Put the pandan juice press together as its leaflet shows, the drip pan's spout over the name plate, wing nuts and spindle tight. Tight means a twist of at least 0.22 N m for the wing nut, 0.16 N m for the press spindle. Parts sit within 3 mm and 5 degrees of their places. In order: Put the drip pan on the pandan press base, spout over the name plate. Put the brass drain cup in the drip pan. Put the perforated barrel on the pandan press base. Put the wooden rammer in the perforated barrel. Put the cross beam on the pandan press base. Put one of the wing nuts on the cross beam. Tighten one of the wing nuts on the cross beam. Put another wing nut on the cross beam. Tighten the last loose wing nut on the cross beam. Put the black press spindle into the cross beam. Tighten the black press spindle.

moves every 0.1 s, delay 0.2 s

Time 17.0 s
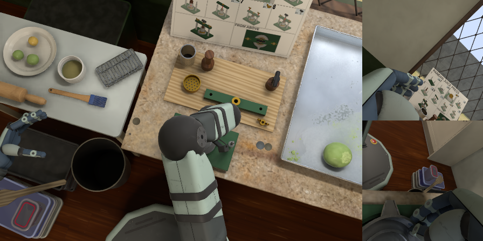C578 R506763290515599506410516459000t513536604i522543605m506544604r492536547e501658275 L421687283598495519519488402081t513510603i518411604m503411605r489410602e350662191

hold
R501500499
R501500499
hold
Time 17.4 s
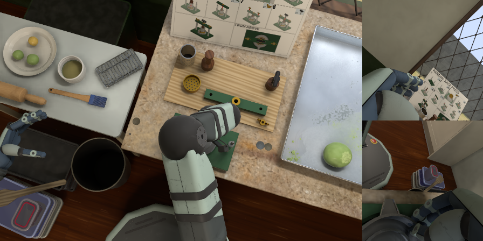C578 R506764290515599506410516459000t514537604i522543604m505543604r492536547e501658275 L421687283598495519519488402081t513510603i518411604m503411605r489410602e350662191

R501500500500501500500
R501499500500503500500
R500499502500506500500
R500499503500508500500
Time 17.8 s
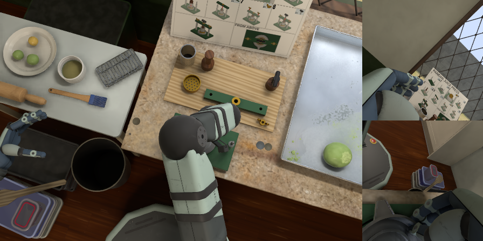C578 R506764290514599506409516461000t514537604i522543604m505543604r492536547e501658275 L421687283598495519519488402081t513510603i518411604m503411605r489410602e350662191

R500499504500510500500
R500499504500510499500
R500500503501508499500
hold
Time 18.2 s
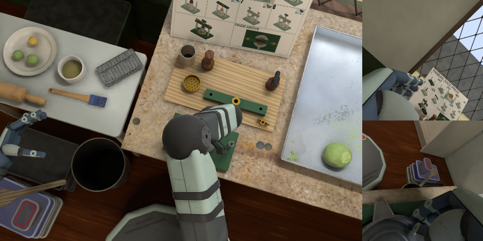C578 R505764291515599504405515471000t514537604i522543604m505543604r492536547e503658275 L421687283598495519519488402081t513510603i518411604m503411605r489410602e350662191

R501500500500502500500
hold
hold
Rt503526485i495488494m499488493
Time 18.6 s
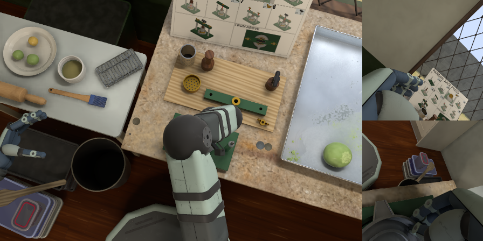C578 R505764292515599503404516477000t514537604i522543604m505543604r492536547e503657275 L421687283598495519519488402081t513510603i518411604m503411605r489410602e350662191

R501499500t501510496i498496498m500496498
R501498500500501500500t500499500i500501500m500501500
R502496499499503500500
R506490496498510500500t500499500i500501500m500501500
